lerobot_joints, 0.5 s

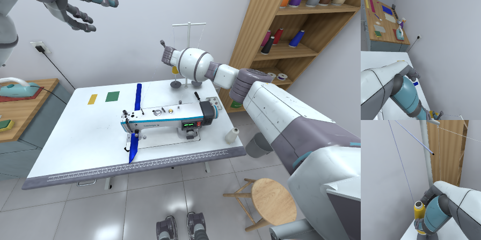R joints 89 19 -77 61 19 -73 137, 1032 -133 231, 63 21 -75, 31 -95 -1, 31, tips 22 32 153, 30 83 154, 6 84 154. L joints 95 49 -49 126 -131 98 -26, 710 157 605, 68 -59 -43, -43 -80 41, 119, tips 21 14 152, 30 -130 154, 6 -130 154. Torso joints 514. Base. Head -10 54. Camera 163 -13 716, 58 -10 -81, -18 -98 0
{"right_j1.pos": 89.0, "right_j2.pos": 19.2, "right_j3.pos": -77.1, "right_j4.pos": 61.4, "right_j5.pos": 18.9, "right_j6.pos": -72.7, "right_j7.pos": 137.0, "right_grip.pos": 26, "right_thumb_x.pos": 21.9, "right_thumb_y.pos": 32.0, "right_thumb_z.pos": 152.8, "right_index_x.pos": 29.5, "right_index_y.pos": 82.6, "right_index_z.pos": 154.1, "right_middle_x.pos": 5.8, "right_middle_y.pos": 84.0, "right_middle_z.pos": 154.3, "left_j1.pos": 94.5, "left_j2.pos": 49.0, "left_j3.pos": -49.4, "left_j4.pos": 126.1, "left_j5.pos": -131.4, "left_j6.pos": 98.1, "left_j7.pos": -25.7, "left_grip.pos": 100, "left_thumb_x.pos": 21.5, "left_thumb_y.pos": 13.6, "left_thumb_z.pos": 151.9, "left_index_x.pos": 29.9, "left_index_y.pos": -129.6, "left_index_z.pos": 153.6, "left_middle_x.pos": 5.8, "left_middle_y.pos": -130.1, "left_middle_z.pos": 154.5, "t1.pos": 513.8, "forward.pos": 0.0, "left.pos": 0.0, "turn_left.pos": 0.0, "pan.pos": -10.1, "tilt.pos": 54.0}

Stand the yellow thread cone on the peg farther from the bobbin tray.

{"right_j1.pos": 85.6, "right_j2.pos": 16.5, "right_j3.pos": -78.5, "right_j4.pos": 55.0, "right_j5.pos": 16.1, "right_j6.pos": -67.3, "right_j7.pos": 139.7, "right_grip.pos": 14, "right_thumb_x.pos": 23.1, "right_thumb_y.pos": 53.3, "right_thumb_z.pos": 146.8, "right_index_x.pos": 29.1, "right_index_y.pos": 69.5, "right_index_z.pos": 150.3, "right_middle_x.pos": 6.3, "right_middle_y.pos": 75.9, "right_middle_z.pos": 151.8, "left_j1.pos": 94.5, "left_j2.pos": 49.1, "left_j3.pos": -49.4, "left_j4.pos": 126.2, "left_j5.pos": -131.4, "left_j6.pos": 98.1, "left_j7.pos": -25.6, "left_grip.pos": 100, "left_thumb_x.pos": 21.3, "left_thumb_y.pos": 13.5, "left_thumb_z.pos": 151.9, "left_index_x.pos": 29.9, "left_index_y.pos": -129.5, "left_index_z.pos": 153.6, "left_middle_x.pos": 5.8, "left_middle_y.pos": -130.1, "left_middle_z.pos": 154.5, "t1.pos": 514.1, "forward.pos": 0.0, "left.pos": -0.1, "turn_left.pos": 0.0, "pan.pos": -10.2, "tilt.pos": 54.0}
